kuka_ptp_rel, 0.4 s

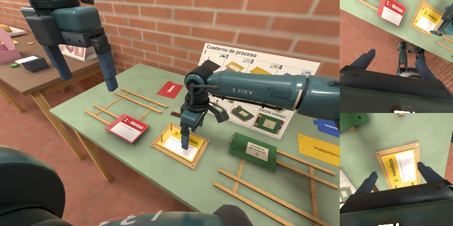R joints 95 -1 -102 75 -82 81 -3, 452 73 74, 0 -2 -100, -98 19 0, 110. L joints -9 121 42 120 -48 98 -133, 304 284 322, 0 0 -100, 0 -100 0, 110. Torso joints 353. Base. Head 21 41. Camera 108 30 468, 70 26 -66, 35 -94 0

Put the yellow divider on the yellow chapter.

R: PTP_REL {A1 1.56, A2 19.96, A3 -0.96, A4 14.69, A5 -1.75, A6 -0.99, A7 -5.79}
